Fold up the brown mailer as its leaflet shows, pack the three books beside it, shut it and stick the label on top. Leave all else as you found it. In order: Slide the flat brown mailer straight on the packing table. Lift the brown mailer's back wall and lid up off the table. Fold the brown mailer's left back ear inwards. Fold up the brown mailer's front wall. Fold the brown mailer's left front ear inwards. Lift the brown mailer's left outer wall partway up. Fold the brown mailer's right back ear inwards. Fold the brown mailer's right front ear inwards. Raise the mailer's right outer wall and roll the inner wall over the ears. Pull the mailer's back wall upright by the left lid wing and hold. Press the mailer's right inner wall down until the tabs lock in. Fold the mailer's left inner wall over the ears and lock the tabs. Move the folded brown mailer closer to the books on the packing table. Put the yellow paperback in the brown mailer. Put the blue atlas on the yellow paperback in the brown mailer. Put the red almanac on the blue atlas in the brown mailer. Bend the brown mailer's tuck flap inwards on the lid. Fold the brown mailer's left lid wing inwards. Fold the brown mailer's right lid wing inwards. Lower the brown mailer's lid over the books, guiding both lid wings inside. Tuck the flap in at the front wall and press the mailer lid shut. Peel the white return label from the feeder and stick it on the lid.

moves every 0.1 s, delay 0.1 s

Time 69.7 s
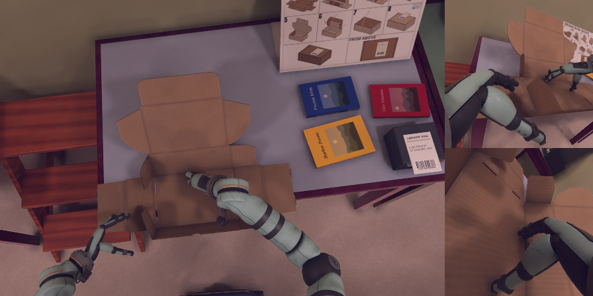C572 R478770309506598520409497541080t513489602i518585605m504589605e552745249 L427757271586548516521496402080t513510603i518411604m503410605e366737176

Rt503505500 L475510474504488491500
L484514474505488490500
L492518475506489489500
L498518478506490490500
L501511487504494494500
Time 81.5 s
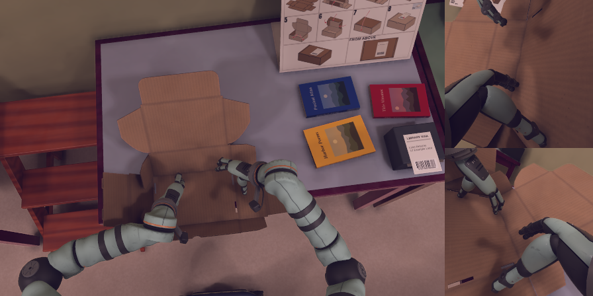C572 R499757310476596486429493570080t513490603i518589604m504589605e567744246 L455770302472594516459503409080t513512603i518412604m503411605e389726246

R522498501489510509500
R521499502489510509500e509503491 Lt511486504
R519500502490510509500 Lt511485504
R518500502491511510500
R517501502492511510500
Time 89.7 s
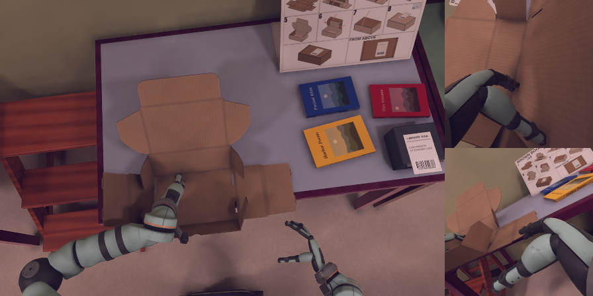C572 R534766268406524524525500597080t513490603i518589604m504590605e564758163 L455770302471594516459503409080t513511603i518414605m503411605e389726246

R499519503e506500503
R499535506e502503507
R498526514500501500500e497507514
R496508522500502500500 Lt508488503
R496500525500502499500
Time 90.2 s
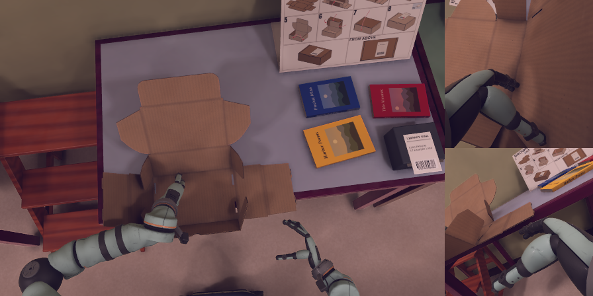C572 R533776271406524524525500597080t513490603i518589604m504590605e564760166 L455770302471594516459503409080t513511603i518414605m503411605e389726246

R497496523
R498480514497497495500
R498464505495491489500e537491516
R497461502495489487500e539488521
R494463503496489486500e536488527
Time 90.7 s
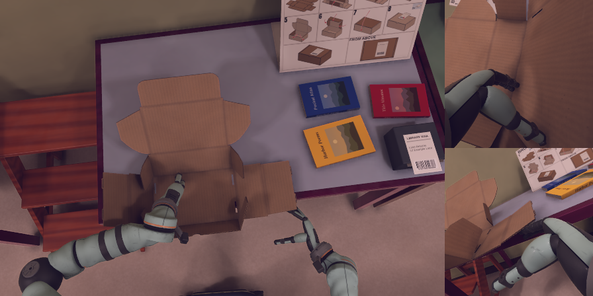C572 R532769280407532518520502598080t513490603i518589604m504590605e573760177 L455770302471594516459503409080t513511603i518414605m503411605e389726246

R489466504496489486500
R487470504497490486500
R487474503499492486500
R487478502501495487500
R487484500504499490500
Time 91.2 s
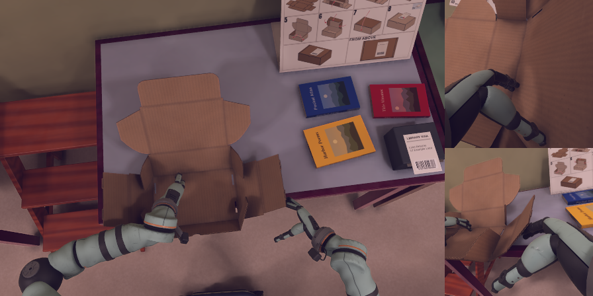C572 R528753281418557499503505600080t513490603i517589604m504590605e590753195 L455770302471594517459504409080t513511603i518414605m503411605e389726246

R488491499507503493500
R487497499511506495500
R488501498514509496500
R488504497514510497500
R487504497514510497500
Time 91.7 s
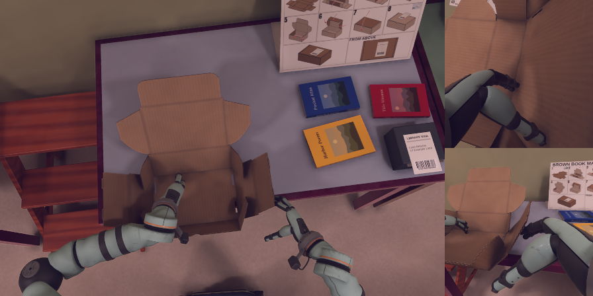C572 R522749281427567516510488599080t513490603i517589604m504590605e583757194 L455770302471594517459504409080t513511603i518414605m503411605e389726246

R487504497515511496500i501499500
R488505497515511496500
R488505498514510496500e466504470
R487505498513510496500i501498500e472501475
R481504498509512497500i501496501e461501480
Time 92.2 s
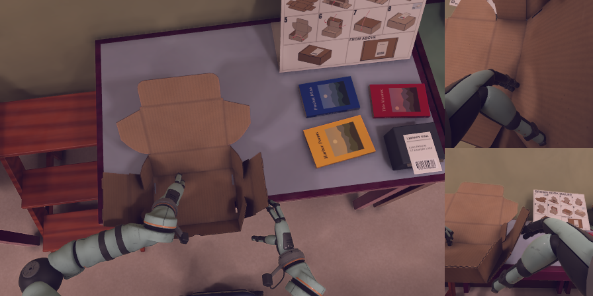C572 R516752281438563548528461588080t513490603i518590603m504590605e561764177 L455770302471594516459503409080t513511603i518414605m503411605e389726246

R476501501503512497500i501495502e451502488
R477495507500507496500i501493502e468504508
R482491514499500495500i501492502e494507526
R488491518501495493500e517507537
R491490519504491492500i500494502e532505541
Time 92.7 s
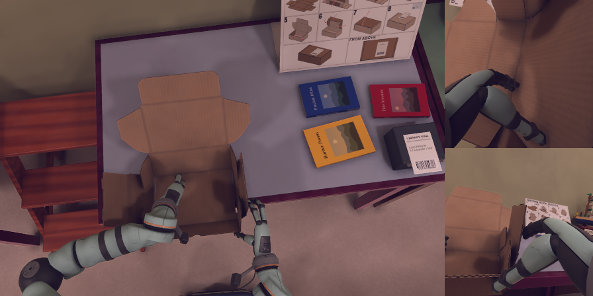C572 R505751284450562560537452580080t513489603i518584605m504590605e545765177 L455770302471594516459503409080t513511603i518414605m503411605e389726246

R494491518508490491500i500494502e533501536
R494492515511490491500e530498528
R491494508511488493500i500499500
R488496502509486494500i500502499
R487498499506485494500t500505502i500504499
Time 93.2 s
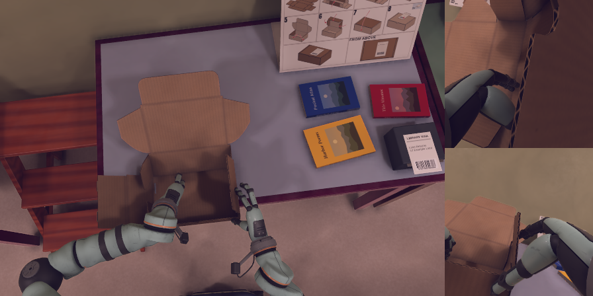C572 R501747291449561560513436576080t513486602i517577607m504590605e562766194 L455770302471594516459503409080t513511603i518414605m503411605e389726246

R486499500503486494500t501506502i501503499
R486501502497487493500t501507502
R486503504492488492500t501508503
R487504504490491490500i502500500
R489504505489494489500t500508503i502499500
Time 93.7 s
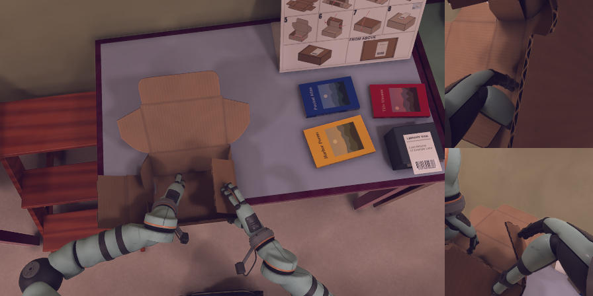C572 R495747291443566549488435575080t513486602i517581606m504590605e576759210 L455770302471594516459503409080t513511603i518414605m503411605e389726246

R489504505489497487500t500509503e498487537
R490504504489499486500i501498501
R493502503493500491500t501509503i500498501
R496501502t501509503i500497501
Rt501510503i500496501
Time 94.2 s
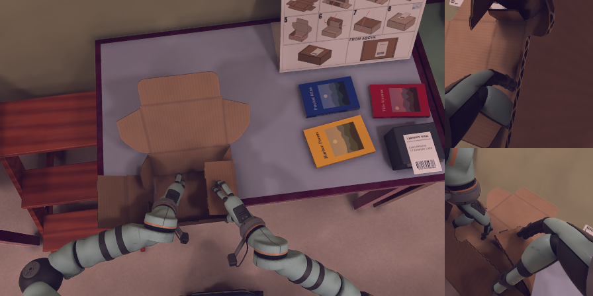C572 R491749292457585531471454584080t512487602i518581606m504590605e576753227 L455770302471594516459503409080t513511603i517414605m503411605e389726246

Lt509488502
Rt501510503 L498506499
Rt501509502i500497500 L498487499
L498464499
Ri499497500 L499448500t499501500i500496500e496475511
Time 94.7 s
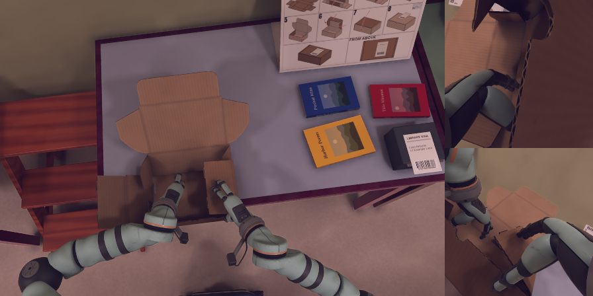C572 R491750293458585530470455584080t513491604i518581606m504590605e576753227 L455768302471594515459502409075t518504605i519422606m503411605e389725246

Ri499495501 L499446498500499499500t494509499i498488498e497472512
Rt500503501i499494502 L498453499499498497500t493510498i498488497
Rt500501501i499494502 L495464502499496494500t495507498
Rt500499500i500496501 L491477505498494490500t497503499i500497499
Rt500498499 L488487507497492486500
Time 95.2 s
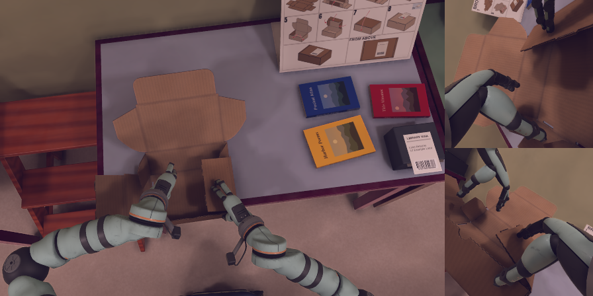C572 R490750293458585530470455584077t513496605i517581606m504590605e575753227 L454744302474596515461504408080t515508604i518414605m503411605e386713250

Rt500497499i500498500 L487491507496491484500
Rt499496499i500499500 L487492507496491484500i500498499
Rt499496499 L487492507497491484500
Ri500499500 L487492506497491484500
Ri500499500 L487492506497491485500
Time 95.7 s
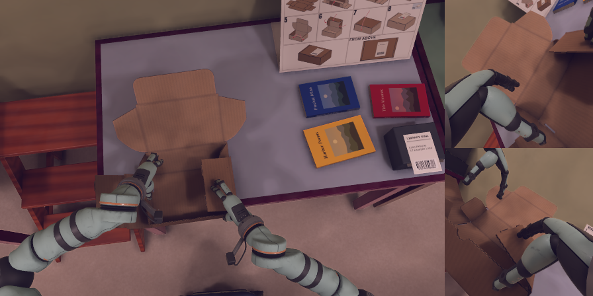C572 R490750293458585530470455584080t513491604i517581606m504590605e575753227 L448738307503600506480506402080t513510603i518413605m503411605e378712245

Rt500499500i500499500 L487492507497491485500
Ri500499500 L488493507497491484500
Ri500499500 L487492507497491484500
L488492506497491484500
L488493506497491485500
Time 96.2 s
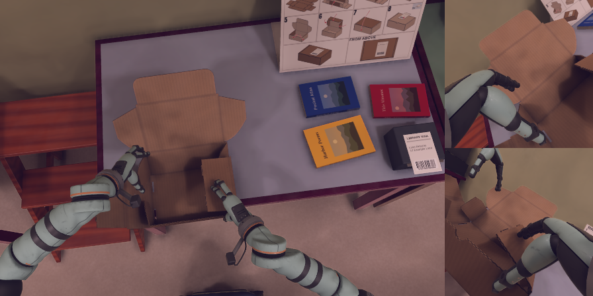C572 R490750293458585530470455584080t513490603i517582606m504590605e575753227 L442734310530595503497504400080t513511603i518414605m503411605e373713239

Ri500498500 L487493506497491485500
Ri500498501 L488493506497491484500
L488493506496491484500
Ri500497501 L487494507496491485500
L484497511496491485500
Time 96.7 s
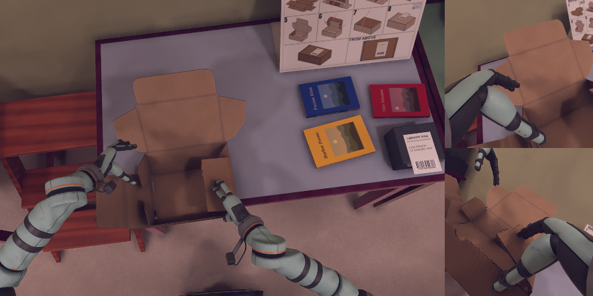C572 R490750293458585530470455584080t513490603i517582606m504590605e575753227 L435729315559581505516494401080t513511603i518414605m503411605e369715233

Ri500498500 L480502515495492485500
L476506520494492485500
Ri501499500 L474509523493492485500
L476511524492492486500
L481512525492492486500
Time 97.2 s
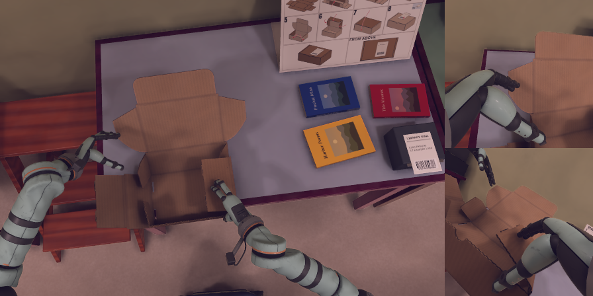C572 R490750293458585530470455584080t513489603i517582606m504590605e575753227 L424731325579561507527477406080t513511603i518414605m503411605e369718232

L491513524492493486500
Ri500498500 L504513521493495486500
L526508512497497489500
Ri500497501 L542499502501499493500
L538492489506502497500
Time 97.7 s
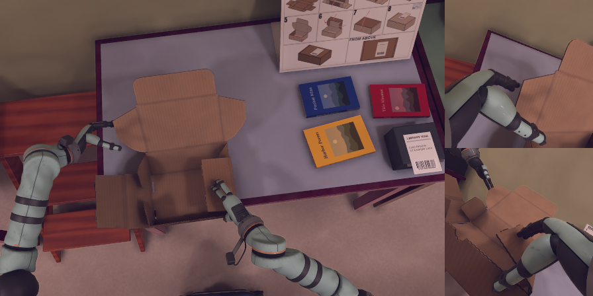C572 R490750293458585530470455585080t513489603i518581606m504590605e575753227 L424737337591539509527458413080t513511603i518414605m503411605e378723239

L526487477510504500500
L513486467513505504500i500496499
L504487460515506507500e484511472
Ri500498500 L500491460514507508500i500496498
L499495463512507508500
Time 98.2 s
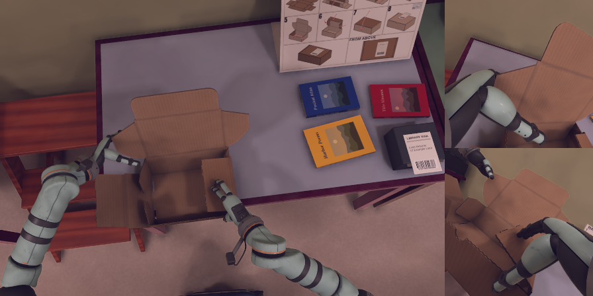C572 R490750293458585530470455584080t513489603i518581606m504590605e575753227 L436733326591539511522473406080t513511603i518412605m503411605e374728230

Ri500499500 L499498467511507508500
L499500471509507507500i500499500
L499500483505504504500
L500499494i500501501
Ri499498500
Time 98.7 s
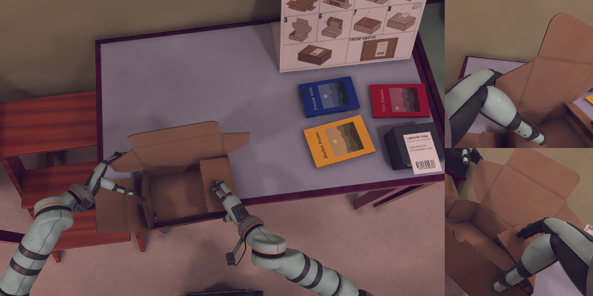C572 R490750293458585530470455584080t513489603i518581606m504590605e575753227 L434732308586550510513496401080t513511603i518408603m503411605e367730217

Li500502501
hold
hold
L501499498i500501500
Rt500501500
Ri500497501 L501498498
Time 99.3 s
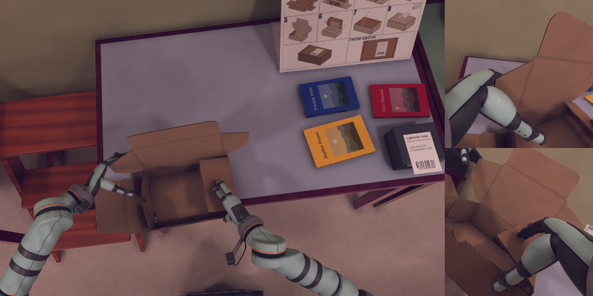C572 R490750293458585530470456584080t513489603i517581606m504590605e575753227 L434732307586550509513496401080t513511603i518411604m503411605e367730217

hold
hold
Rt500501500
hold
Rt500502500i499498500
Li500501500
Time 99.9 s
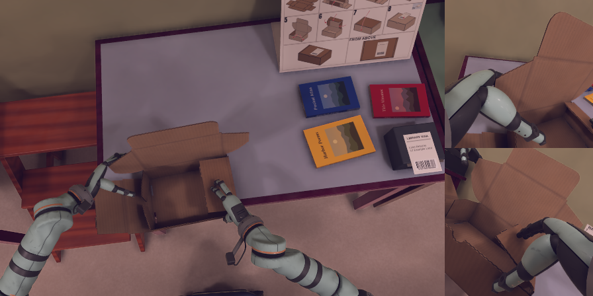C572 R490750293458585530470455584080t513490603i517580606m504590605e575753227 L435732307586550509513496401080t513510603i518412604m503411605e367730216

Li499502500
Rt500502500 Li499502500
Rt500503500 Li500503501
Rt500503501 Li500505502
Rt500504501 Li500506502
Rt501505501i500498500 Li500504501
Li500503500
Rt501503501i501498501
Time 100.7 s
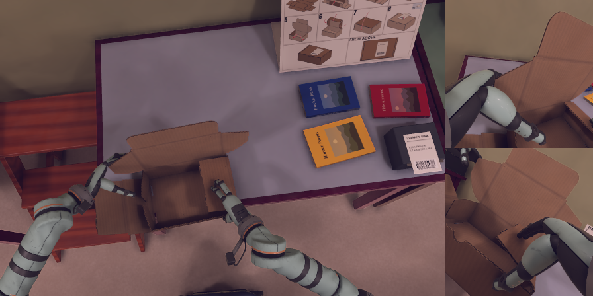C572 R490750293458585530470456584080t513492603i517580606m504590605e575753227 L435732307586550509513496401080t513510603i517418606m503411605e367730216

Rt500501500i501497501
hold
Li500502501
hold
Ri500498500 Li500503501
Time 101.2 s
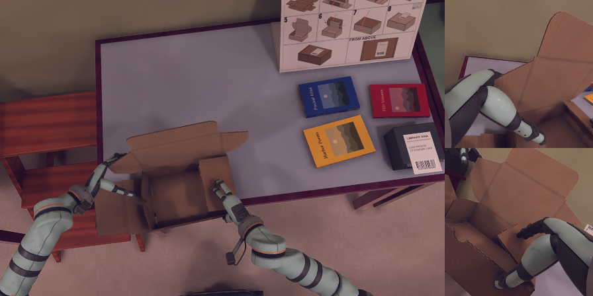C572 R490750293458585530470456584079t513493603i518580606m504590605e575753227 L435732307586550510513496401080t513510603i517419606m503411605e367730216

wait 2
Ri500499500 Li501502500
hold
Rt501501500
Ri500498501
hold
Ri500497501
hold
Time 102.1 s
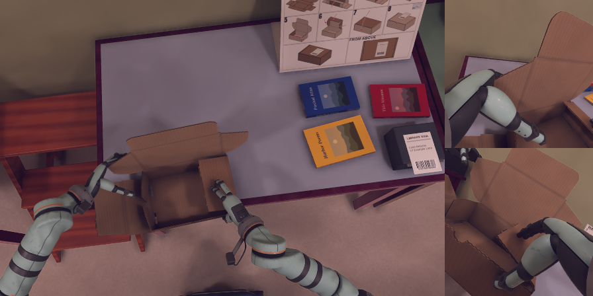C572 R490750293458585530470456584079t514493603i517580606m504590605e575753227 L434732307586550510513496401080t513510603i518420606m503411605e367730216

Rt500501500i500498500
Ri500499500 Li500502501
Ri500500499
Li500503501
hold
Ri500497501 Li500502500
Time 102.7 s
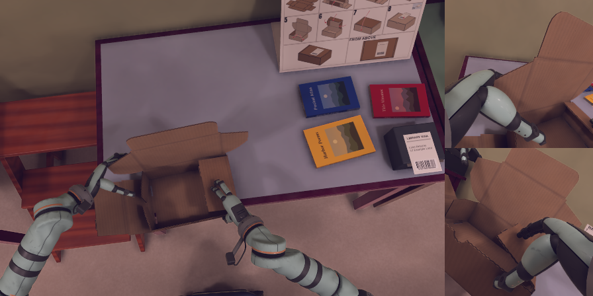C572 R490750293458586530470456584079t514493603i517580606m504590605e575753227 L434732307586550510513496401080t513510603i518420607m503411605e367730216

Li500501500
Ri500496501 Li500500499
Ri500497501
hold
Li499502501
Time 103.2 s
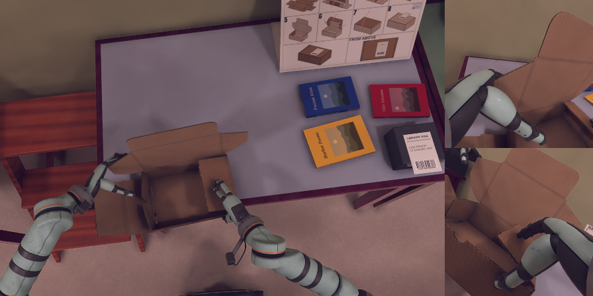C572 R490750293458585530470456584079t514493603i517580606m504590605e575753227 L435732307586550510513496401080t513510603i518420606m503411605e367730216

Ri500499500
Rt499501500 Li500503501
Ri500500499 Li500501500
hold
Ri500499500
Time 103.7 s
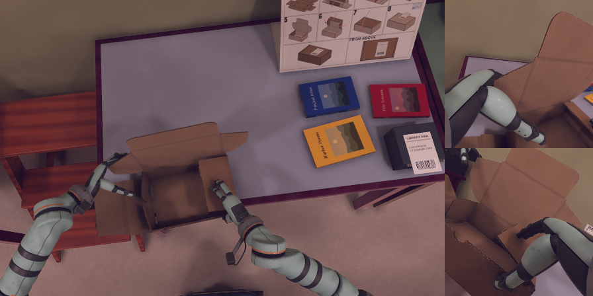C572 R490750293458585530470456584079t513493603i517580606m504590605e575753227 L434732307586550510513496401080t513510603i517421606m503411605e367730216

Ri500499500
Ri500499501
Ri500498501
Rt500501500
Ri500497500 Li501501500
hold
Ri500498500
Ri500497501 Li500501501
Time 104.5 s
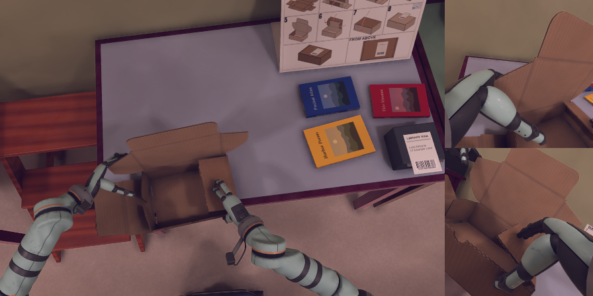C572 R490750293458585530470456584079t513493602i517580606m504590605e575753227 L434732307586550510513496401080t513510603i518421606m503411605e367730216

Ri500496501 Li500502501
Li500501500
Ri501498500 Li500500499
Li500498499
Li500499500
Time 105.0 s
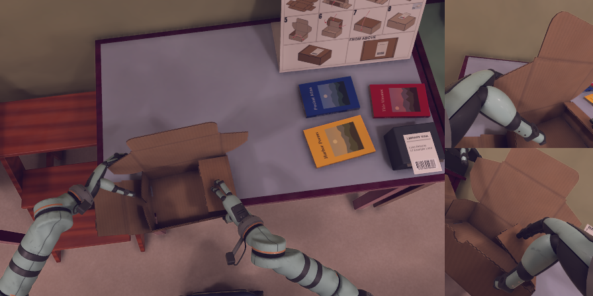C572 R490750293458585530470456584079t513493602i518579606m504590605e575753227 L434732307586550510513496401080t513510603i518420606m503411605e367730216

Ri500499500 Li500496500
Li500493499
Li500493498
hold
hold
Li500497499
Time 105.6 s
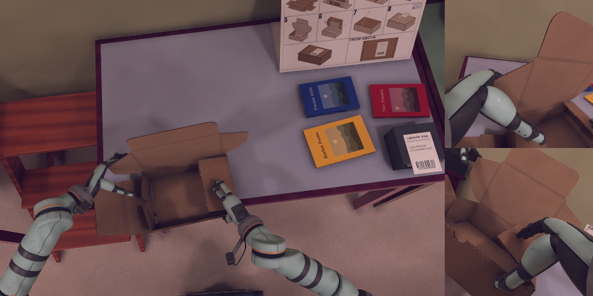C572 R490750293458585530470456585079t513493602i518579606m504590605e575753227 L435732307586550510513496401080t513510603i518413605m503411605e367730216

hold
Ri499498501
Rt501501500
hold
hold
hold
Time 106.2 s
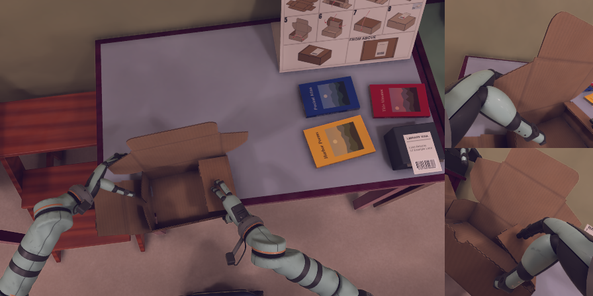C572 R490750293458585530470455584078t514493602i517579607m504590605e575753227 L435732307586550510513496401080t513510603i518411604m503411605e367730216

Ri500499500
Rt500501500i500500499
Ri500501499
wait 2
Rt499501500
hold
Ri500499501
Ri500498501
hold
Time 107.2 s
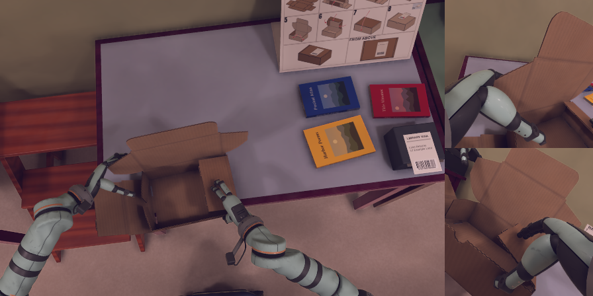C572 R490750293458585530470456584079t513494602i517580606m504590605e575753227 L435732307586550510513496401080t513510603i518411604m503411605e367730216

hold
Ri501498500
hold
Ri501499500
Ri500498501
Ri500497501
Ri500498500
Ri500499500
Ri500501499
Ri500499500
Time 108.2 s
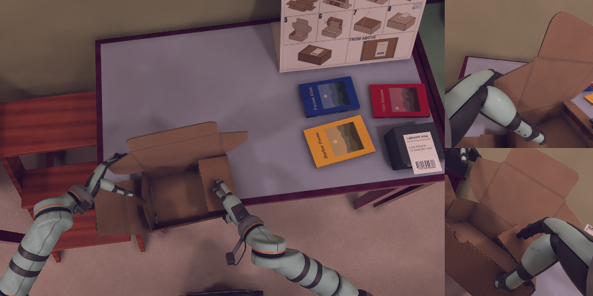C572 R490750293458585530470456585078t513494602i518579606m504590605e575753227 L434732307586550510513496401080t513510603i518411604m503411605e367730216

Rt500502502i500499501m500499500
R500499499501497500500t500507503i500498500m500495500
R499499498501493499500t500506502i500500499
R498500497501491499500t500504501m500495500
R498500497502491500500m500495500
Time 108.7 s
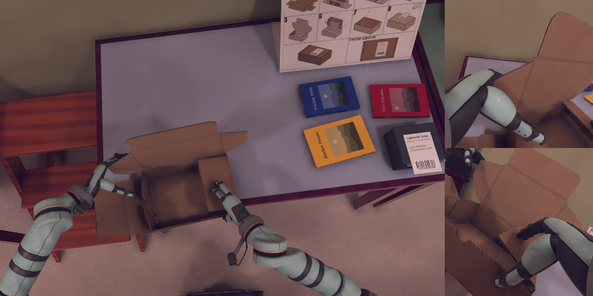C572 R490750292457586529466455583075t513495604i517580606m504586605e577752228 L435732307586550510513496401080t513510603i518411604m503411605e367730216

R498500498502493497500t500508501i500497501m500498500
R497501501500496493500t500516501i500492501m500497500
R496503502497499490500t500518501i500490501m500497500
R496503502494502488500t500512501i500494501m500498501
R496503502493503486500t500507500i500496500m500497500
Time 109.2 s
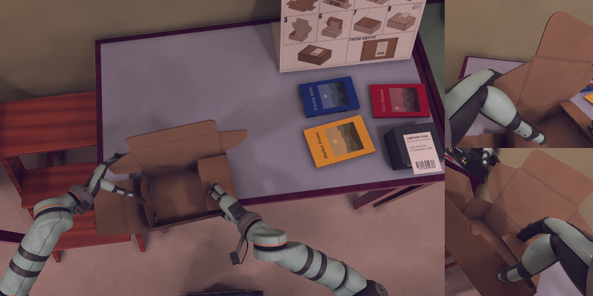C572 R489751292462589524454459578062t513505605i517576606m504581605e579747234 L435732307586550510513496401080t513510603i518411604m503411605e367730216

R496503502493503485500t500502499
R497499501491503486500t500500499i500500499m500498500
R498495500488503487500t500499499i500502499m500499500
R499493499486502488500t500501500i500500499m500497500
R499492500486500488500
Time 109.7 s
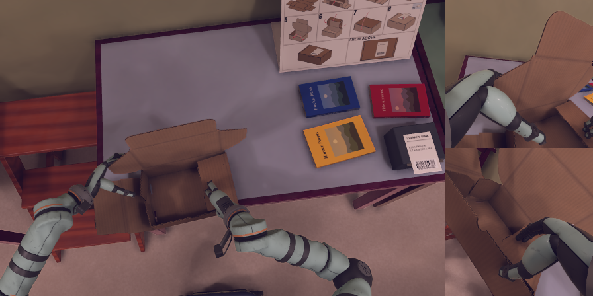C572 R487752293488599510451485586057t513507604i517573606m504580605e569743246 L434732307586550510513496401080t513510603i518411604m503411605e367730216

R500492501486497488500t499501500
R500493502487495489500m500497500
R502494502490492492500t499492500i500507500m500501500
R504496503494488495500t500492500i500506500m500500501
R504497503497486497500t500491500i500507500m500503501
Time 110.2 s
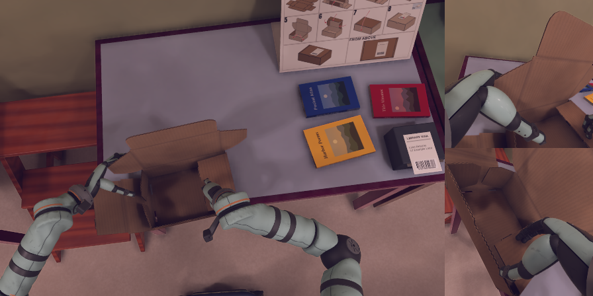C572 R488749293508599488446515583055t513508604i517573605m504578605e562732259 L434732307586550510513496401080t513510603i518411604m503411605e367730216

R503498501498490499500m499503501
Rm499504500
R501500499500500500500m499504500
R501498499
R502498498500503500500
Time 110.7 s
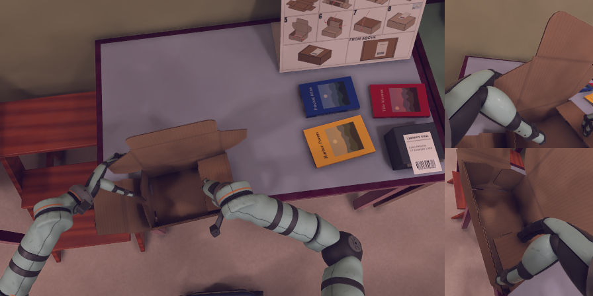C572 R489749294514598485434521573070t512498604i517580605m503580605e562730260 L434732307586550510513496401080t513510603i518411604m503411605e367730216

Rm500503500
R504500500500494500500
R505499502499486499500
R505499503499482499500m500501500
R505499503499483499500
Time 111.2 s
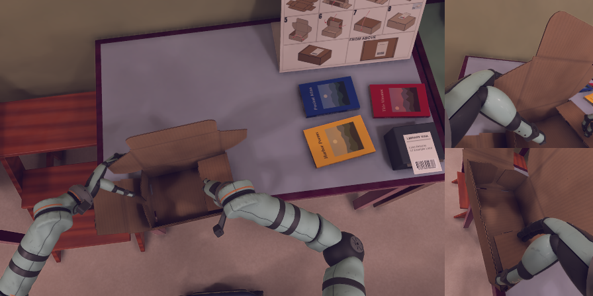C572 R490749294516598485429521567071t512498604i517580605m503582605e563730260 L434732307586550510513496401080t513510603i518411604m503411605e367730216

R503499502499490499500
R501498500500497500500m500500499
R501499499
hold
R502499500500499500500m500500501
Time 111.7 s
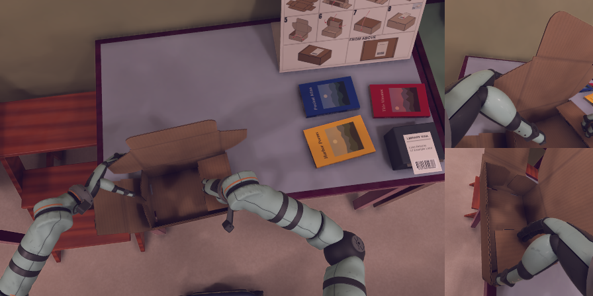C572 R491748295518598488419522554071t512498604i517580605m503582605e563729260 L434732307586550510513496401080t513510603i518411604m503411605e367730216

R502499502500493501500m500499501
R503500504501487502500m500499501e497506497
R503500505501484503500e496507496
R503500505501484503500
R503501505502484504500
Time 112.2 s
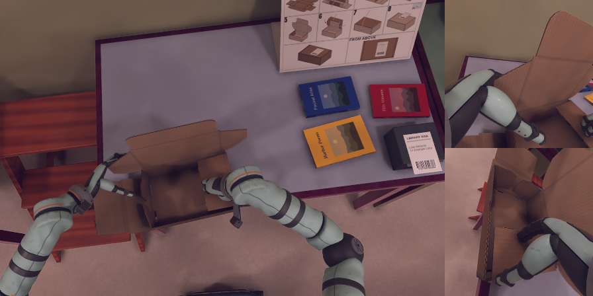C572 R492749297517598492410519540070t512498604i517580605m503580605e563731259 L434732307586550510513496401080t513510603i518411604m503411605e367730216

R503501505502485505500
R503501504501486506500
R503502503501487508500
R502503503501487510500m500502500
R502503503501487510500
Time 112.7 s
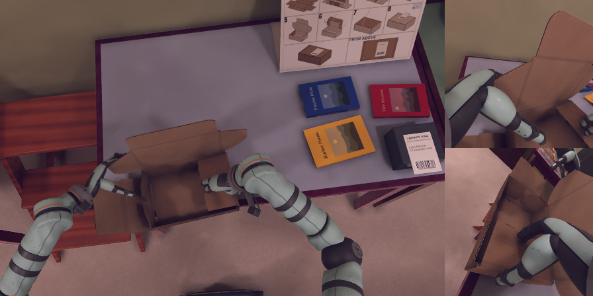C572 R493750300508600498401508513070t512498604i517580605m503580605e562734257 L434732307586550510513496401080t513510603i518411604m503411605e367730216

R502503503501487510500
R502502503501489509500
R502501502500494505500
R501500500500498501500
hold
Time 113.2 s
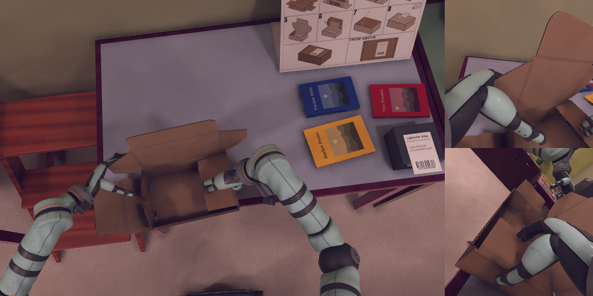C572 R493752302491600499401491493071t512498604i517580605m504581605e561737254 L434732307586550510513496401080t513510603i518411604m503411605e367730216

hold
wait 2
R502499499m500500501
R502499498
R502499498m500499500
Rm500498500
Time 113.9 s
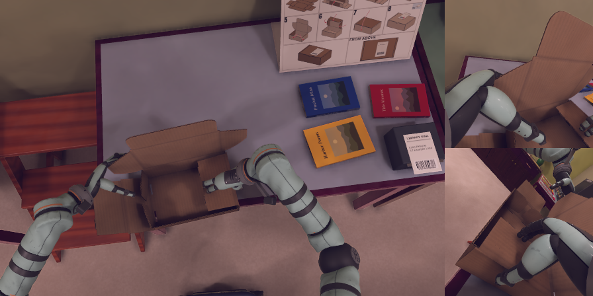C572 R493752302491600499401491492071t512498604i517580605m503582606e562737254 L434732307586550510513496401080t513510603i518411604m503411605e367730216

hold
Ri500499500m500499500
R500505500501496503500t500505500i500494500m500495500e493506498
R499515502501490508500e488511495
R500519503502489507500t500505500i500494500m500495500
R502517502504493501500t500504500i500494500m500495500
